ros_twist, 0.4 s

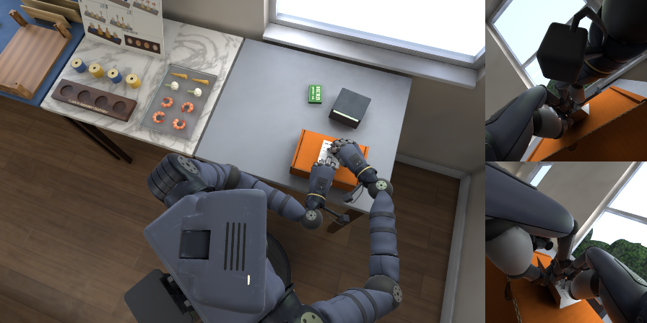R 560 77 937, 10 64 -76, 12 75 65, 0, tips 14 45 123, 22 53 126, 4 51 125, -12 51 122, -28 53 109. L 510 45 945, 64 39 -67, -57 -35 -75, 0, tips 14 -42 124, 23 -52 125, 6 -53 124, -10 -43 56, -22 -42 51. Base. Camera 94 -93 2010, 17 31 -94, 77 -64 -7

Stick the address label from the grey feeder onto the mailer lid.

right_twist: {linear: {x: 0.002, y: 0.000, z: -0.002}, angular: {x: 0.00, y: 0.00, z: 0.00}}
right_gripper: {position: 0.000}
right_thumb: {thumb_x: 0.005, thumb_y: 0.044, thumb_z: -0.026}
right_index: {index_x: -0.003, index_y: -0.028, index_z: -0.016}
right_middle: {middle_x: 0.002, middle_y: -0.013, middle_z: -0.009}
right_ring: {ring_x: 0.000, ring_y: -0.006, ring_z: 0.000}
right_little: {little_x: 0.000, little_y: -0.005, little_z: 0.000}
left_twist: {linear: {x: 0.000, y: 0.000, z: 0.000}, angular: {x: 0.00, y: 0.00, z: 0.00}}
left_gripper: {position: 0.000}
left_thumb: {thumb_x: 0.000, thumb_y: 0.000, thumb_z: 0.000}
left_index: {index_x: 0.000, index_y: 0.000, index_z: 0.000}
left_middle: {middle_x: 0.000, middle_y: 0.000, middle_z: 0.000}
left_ring: {ring_x: 0.000, ring_y: 0.000, ring_z: 0.000}
left_little: {little_x: 0.000, little_y: 0.000, little_z: 0.000}
cmd_vel: {linear: {x: 0.000, y: 0.000}, angular: {z: 0.000}}
